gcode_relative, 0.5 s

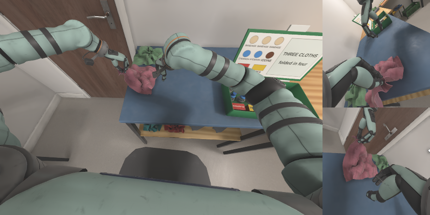R 491 48 969, 0 0 -100, 86 50 0, 26, tips 13 20 104, 17 58 105, 4 59 105. L 529 242 950, -1 0 -100, -38 92 0, 0, tips 12 -31 105, 18 -41 105, 4 -42 106. Base. Head 6 54. Camera 134 9 1340, 46 6 -88, 10 -99 -1

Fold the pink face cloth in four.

T1 G91 G1 X0.0 Y0.0 Z0.0 A0.0 B0.0 C0.0 S26.1
T2 G91 G1 X-1.2 Y1.1 Z10.3
